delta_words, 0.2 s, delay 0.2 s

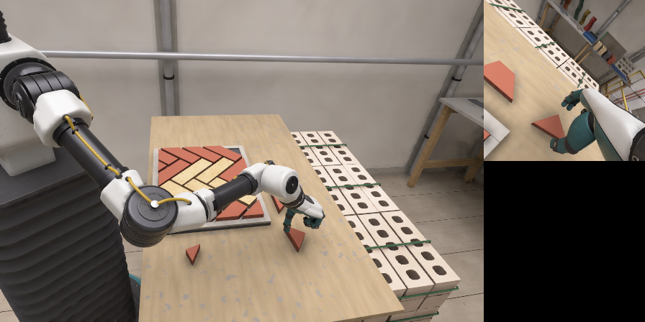R 223 658 648, 0 100 0, 94 0 35, 66, tips 15 6 125, 24 87 126, 6 87 126, -10 40 66, -21 39 59. Base. Camera 1616, 5 57 82, 100 -8 0

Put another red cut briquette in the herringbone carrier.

R down 10 tipaway 0 close 9t500504500i500496500m500495500r500500500l500500500
